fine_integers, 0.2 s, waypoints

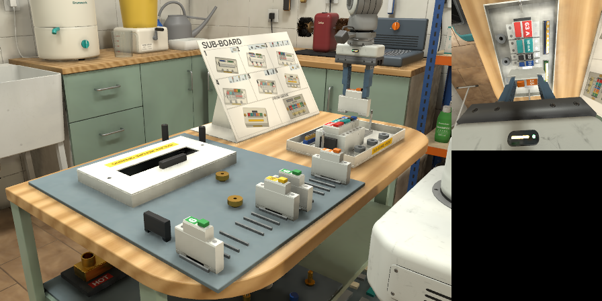R 453 -381 141, 0 0 -100, 100 -3 0, 44. Base. Camera -10 674 373, 62 -71 -34, -76 -65 -1
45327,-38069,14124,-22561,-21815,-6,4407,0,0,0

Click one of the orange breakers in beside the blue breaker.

45302,-38103,11511,-22558,-21808,-5,3413,1,-5,4
